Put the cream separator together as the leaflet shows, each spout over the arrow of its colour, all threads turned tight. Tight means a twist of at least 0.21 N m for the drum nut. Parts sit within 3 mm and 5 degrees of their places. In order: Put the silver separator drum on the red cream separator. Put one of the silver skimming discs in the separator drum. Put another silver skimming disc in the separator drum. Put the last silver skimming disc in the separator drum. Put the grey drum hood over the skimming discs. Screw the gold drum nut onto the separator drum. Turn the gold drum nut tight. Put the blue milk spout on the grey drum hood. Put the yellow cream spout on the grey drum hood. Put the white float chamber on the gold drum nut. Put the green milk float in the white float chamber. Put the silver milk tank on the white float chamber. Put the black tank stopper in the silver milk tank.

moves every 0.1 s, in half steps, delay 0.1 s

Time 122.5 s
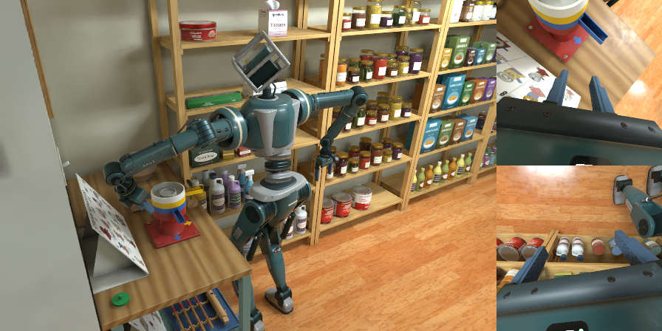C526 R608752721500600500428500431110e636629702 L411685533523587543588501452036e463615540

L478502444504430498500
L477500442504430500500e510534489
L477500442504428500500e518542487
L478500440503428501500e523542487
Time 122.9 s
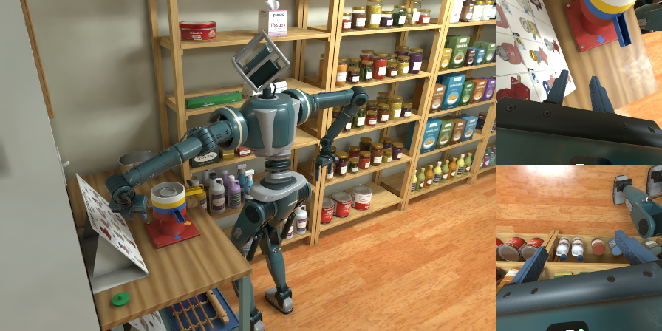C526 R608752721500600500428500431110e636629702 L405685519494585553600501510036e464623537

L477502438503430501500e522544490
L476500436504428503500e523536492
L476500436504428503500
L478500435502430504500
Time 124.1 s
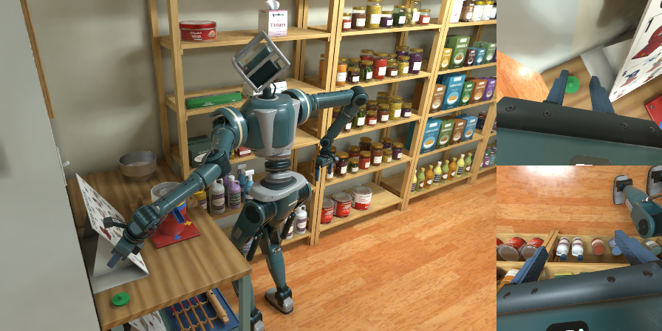C526 R608752721500600500428500431110e636629702 L395703484439579508512499599036e475640535

L500598496498486501500
L499578498498490501500
L500554500498494501500
L500530500
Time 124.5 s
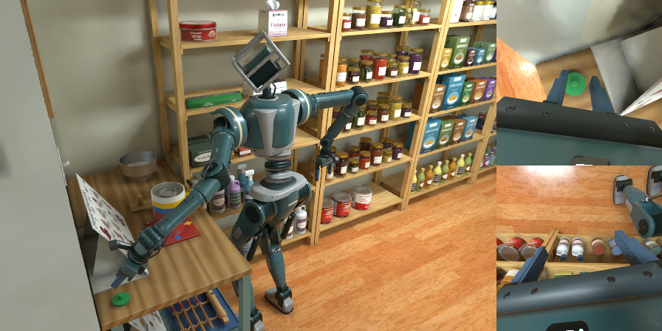C526 R608752721500600500428500431110e636629702 L394723483438579501502500600036e474654536

hold
L500502500
hold
hold
L497514499
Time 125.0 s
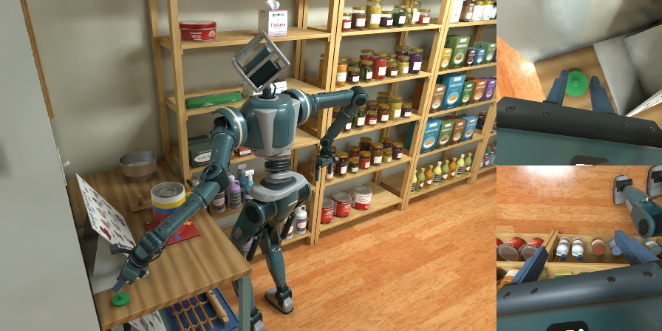C526 R608752721500600500428500431110e636629702 L395725483438579501501500600036e473655537

L494530501502498499500
L494544501
L496548500
L497540499
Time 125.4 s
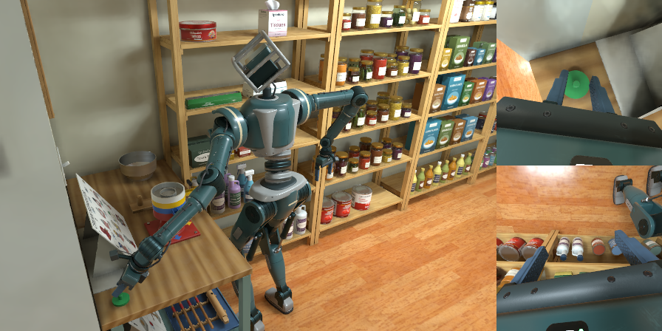C526 R608752721500600500428500431110e636629702 L394732483438579501501499600036e470659538

L497528499
L500514500499500498500
hold
hold
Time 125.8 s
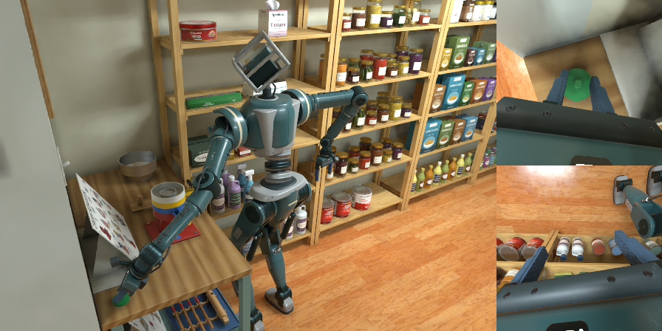C526 R608752721500600500428500431110e636629702 L393737483439579501501500600036e465664540

L502500499500500500464
L500500500
hold
hold
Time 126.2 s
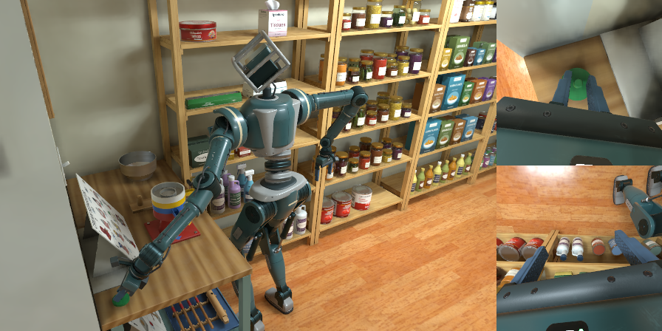C526 R608752721500600500428500431110e636629702 L393737483439579501501500600021e466664540

hold
hold
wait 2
L500480500
L500458500
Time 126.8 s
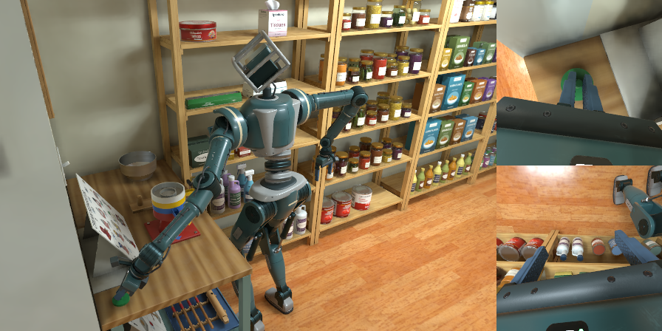C526 R608752721500600500428500431110e636629702 L393737483439579501501500600012e466664540

L502428499500502500500
L500406500500504500500
L501394502500506500500e527424483
L499390503501506502500e524424489
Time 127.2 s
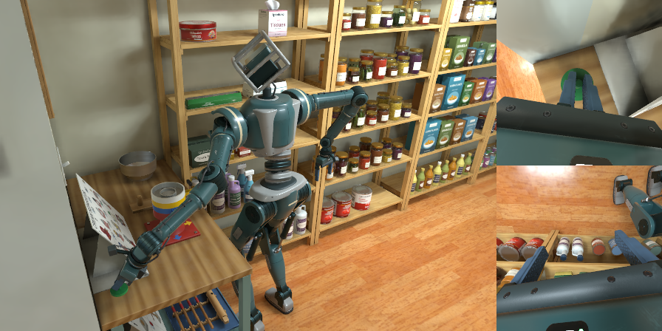C526 R608752721500600500428500431110e636629702 L394723483439579501502500600012e472654536

L499392503503506501500
L499392503502508499500
L500392504500508500500
L499392507501510502500
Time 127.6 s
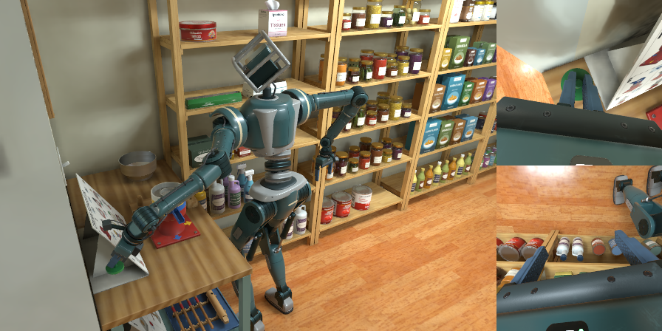C526 R608752721500600500428500431110e636629702 L393696483440580505508500600012e476636535

L500394518501516502500
L501402535500524500500
L500416562502536499500e508454507
L501434586503548501500e510464506
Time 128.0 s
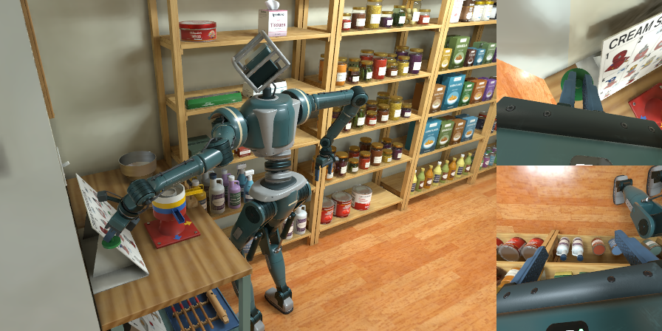C526 R608752721500600500428500431110e636629702 L394676488440579511519500598012e478628536

L504464602502556499500
L507488614502560499500
L514498617502562499500
L520502617503564501500
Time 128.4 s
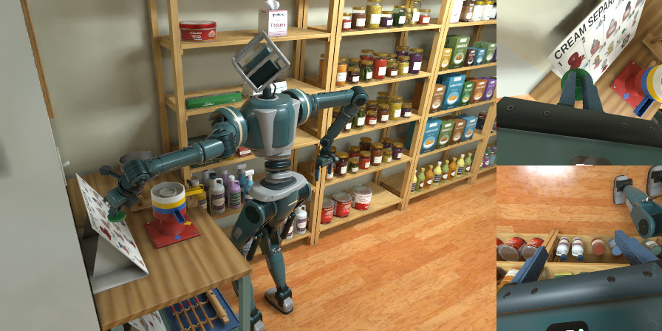C526 R608752721500600500428500431110e636629702 L394667508449580533554500584012e480622537

L528502615503564501500
L535502612502562499500
L541502611502562499500e509522496
L542500608502564499500e506542493
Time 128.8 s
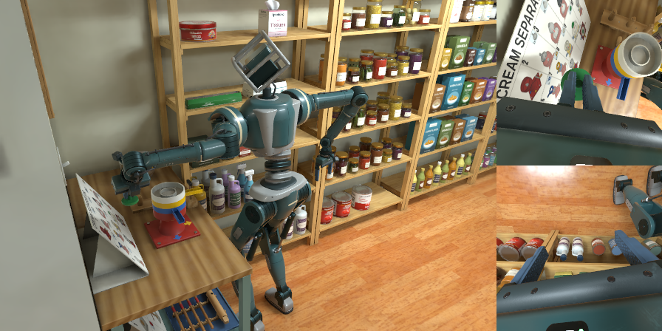C526 R608752721500600500428500431110e636629702 L400667533469580552586500551012e484623537

L545500605502562499500e502536495
L547502604502562499500
L548502606502562499500
L547504604502562499500
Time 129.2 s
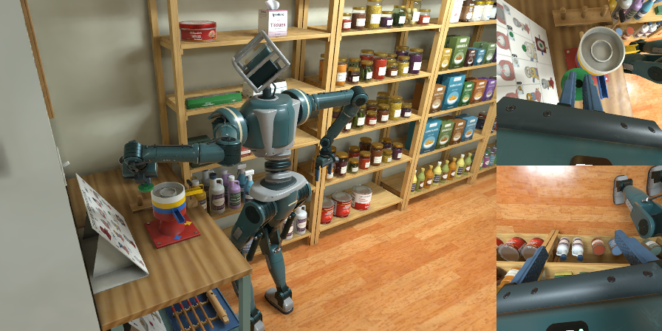C526 R608752721500600500428500431110e636629702 L411667558499580560600500502012e484629536

L545514600502562499500
L541530591502558499500
L531554570502546499500e467526496
L521570545502532499500
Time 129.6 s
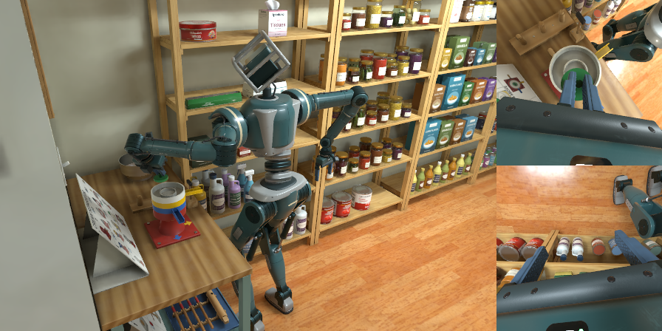C526 R608752721500600500428500431110e636629702 L419670577522580556593499464012e480629536

L511560524502518499500
L504540509500508500500
L501518502
hold
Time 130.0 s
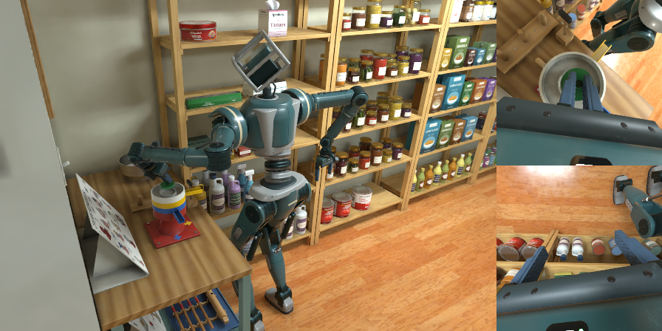C526 R608752721500600500428500431110e636629702 L422682583532579552586499449012e476634535

hold
hold
L497514504
L496528506
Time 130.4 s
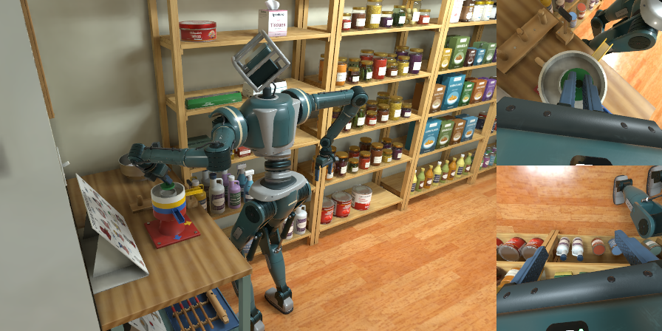C526 R608752721500600500428500431110e636629702 L422683583531579552586499449012e476634535

L497532504
L500530500
L500526500
L500520500
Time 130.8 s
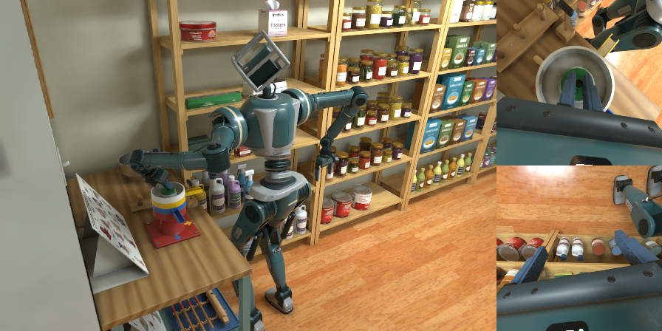C526 R608752721500600500428500431110e636629702 L422690584532579552586499450012e475635535

L500512500
hold
hold
hold
L500504500498500501514
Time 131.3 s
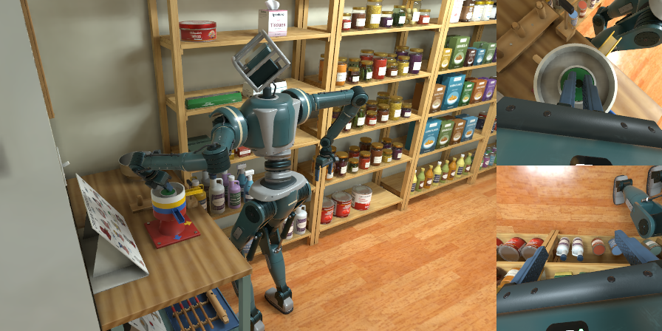C526 R608752721500600500428500431110e636629702 L422691584531579553586500449012e475635535

hold
L500502500499500498500
L500500500
L500490500e500506500
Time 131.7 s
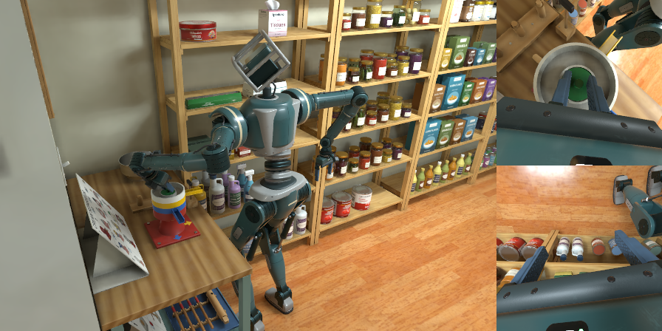C526 R608752721500600500428500431110e636629702 L421692584531579552586499449026e475635535

L500470500
L490460516499502503500
L476466547494506505500
L460486574489510510500
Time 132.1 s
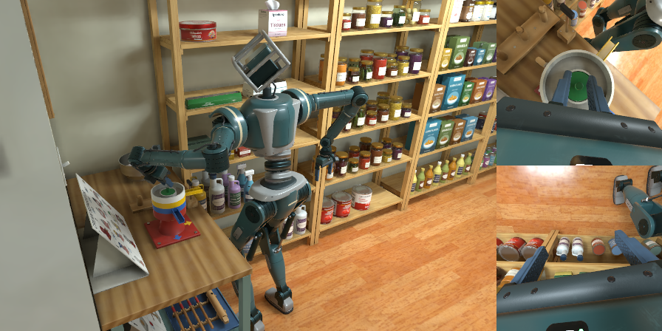C526 R608752721499600500428500431110e636629702 L420686586531580551586500448026e474635535

L452506587487512510500e413500512
L449518593488514512500e399506521
L450520595488514512500e395504530
L450520595489512514500e398504537
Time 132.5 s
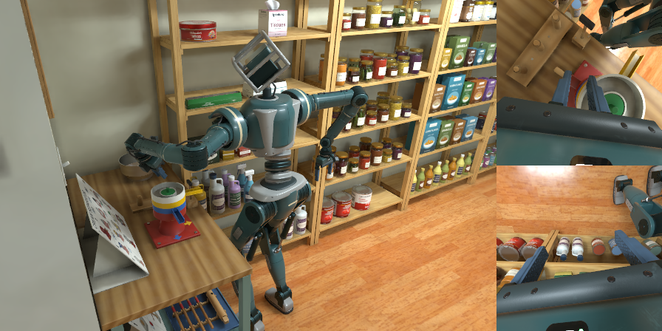C526 R608752721500600500428500431110e636629702 L410687605529587540580501440026e457634538

L449522593489512514500e398512546
L447520594490512516500
L446520596488512517500
L448520595490514516500
